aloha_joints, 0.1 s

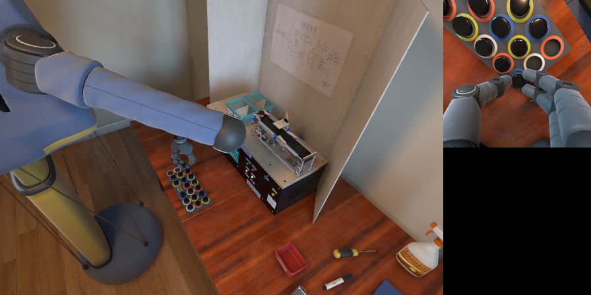R joints 67 46 -111 119 -63 -33 33, 478 -219 43, 0 0 -100, -59 81 0, 18, tips 0 -21 176, 15 19 177, -15 20 178. Torso joints 896. Base. Camera 91 -1060 1077, 43 56 -71, 80 -60 1
[1.161, 0.798, -1.936, 2.078, -1.102, -0.570, 0.571, 0.12, 0.000, -0.021, 0.176, 0.015, 0.019, 0.177, -0.015, 0.020, 0.178, 0.896, 0.000, 0.000, 0.000]

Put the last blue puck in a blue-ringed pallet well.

[1.153, 0.798, -1.936, 2.070, -1.091, -0.574, 0.559, 0.02, 0.000, -0.015, 0.174, 0.015, 0.014, 0.176, -0.015, 0.016, 0.176, 0.896, 0.000, 0.000, 0.000]
